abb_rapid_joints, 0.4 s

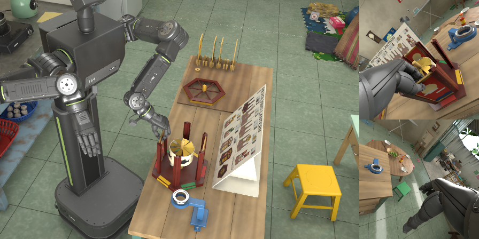R joints 166 77 -146 129 -101 81 -114, 432 -340 1199, 0 0 -100, 94 -34 0, 81, tips 13 -10 103, 18 89 104, 3 90 105, -11 90 102, -24 88 86. L joints 112 -4 -123 102 75 -81 137, 475 -31 1015, 5 4 -100, -86 -50 -7, 0, tips 12 -33 104, 20 -45 105, 5 -46 105, -8 -36 47, -18 -35 43. Torso joints 793. Base. Camera 1157 -877 2102, -43 61 -67, 79 62 6
T_ROB_R: MoveAbsJ [166.5,76.7,-146.1,128.8,-100.7,81.2,-113.9], vmax, fine, tool0;
T_ROB_R: g_MoveTo 80.6;
T_ROB_R: Set_thumb [12.6,-10.4,103.3];
T_ROB_R: Set_index [17.7,89.0,104.3];
T_ROB_R: Set_middle [3.3,89.6,105.3];
T_ROB_R: Set_ring [-10.5,89.9,102.2];
T_ROB_R: Set_little [-23.7,87.9,85.8];
T_ROB_L: MoveAbsJ [112.1,-3.9,-123.4,102.1,75.1,-81.0,137.0], vmax, fine, tool0;
T_ROB_L: g_MoveTo 0.4;
T_ROB_L: Set_thumb [11.8,-32.9,104.1];
T_ROB_L: Set_index [19.6,-45.4,105.0];
T_ROB_L: Set_middle [5.0,-46.4,105.5];
T_ROB_L: Set_ring [-8.4,-36.0,47.0];
T_ROB_L: Set_little [-18.1,-35.0,42.7];
Set_torso [792.7];
Set_base [0.0,0.0,0.0];

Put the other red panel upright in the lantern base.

T_ROB_R: Set_thumb [12.5,-10.3,103.3];
T_ROB_L: MoveAbsJ [113.1,-3.3,-122.6,102.6,75.9,-81.4,136.4], vmax, fine, tool0;
T_ROB_L: g_MoveTo 5.5;
T_ROB_L: Set_thumb [11.7,-29.8,104.2];
T_ROB_L: Set_index [19.6,-48.3,105.4];
T_ROB_L: Set_middle [5.1,-47.9,105.5];
T_ROB_L: Set_ring [-8.6,-35.5,46.6];
T_ROB_L: Set_little [-17.6,-34.2,43.3];
